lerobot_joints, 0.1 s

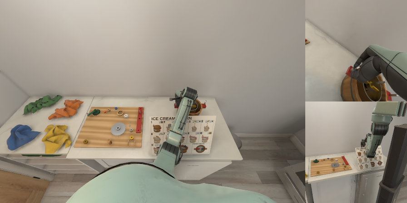R joints 50 30 88 14 -82 -22, 559 -466 172, 1 -2 -100, 90 -43 2, 6, tips 20 39 148, 21 75 150, 8 54 76, -13 52 68. Torso joints 804. Base. Head -25 49. Camera 101 -34 872, 60 -28 -75, -43 -90 0
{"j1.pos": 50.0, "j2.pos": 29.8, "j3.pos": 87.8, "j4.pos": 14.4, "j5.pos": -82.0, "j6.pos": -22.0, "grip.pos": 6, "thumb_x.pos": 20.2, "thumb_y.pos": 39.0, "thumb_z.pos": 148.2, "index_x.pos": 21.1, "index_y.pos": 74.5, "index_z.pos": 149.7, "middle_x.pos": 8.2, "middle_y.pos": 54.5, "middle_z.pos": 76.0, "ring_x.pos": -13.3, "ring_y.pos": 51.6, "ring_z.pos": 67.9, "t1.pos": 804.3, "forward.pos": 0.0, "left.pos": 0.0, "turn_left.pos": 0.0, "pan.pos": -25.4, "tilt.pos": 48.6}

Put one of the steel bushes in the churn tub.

{"j1.pos": 50.0, "j2.pos": 29.9, "j3.pos": 87.9, "j4.pos": 14.4, "j5.pos": -82.3, "j6.pos": -21.9, "grip.pos": 6, "thumb_x.pos": 19.6, "thumb_y.pos": 38.7, "thumb_z.pos": 148.2, "index_x.pos": 21.0, "index_y.pos": 75.3, "index_z.pos": 149.6, "middle_x.pos": 8.2, "middle_y.pos": 53.6, "middle_z.pos": 76.6, "ring_x.pos": -13.3, "ring_y.pos": 51.7, "ring_z.pos": 67.9, "t1.pos": 804.4, "forward.pos": 0.0, "left.pos": 0.0, "turn_left.pos": 0.0, "pan.pos": -25.3, "tilt.pos": 48.6}
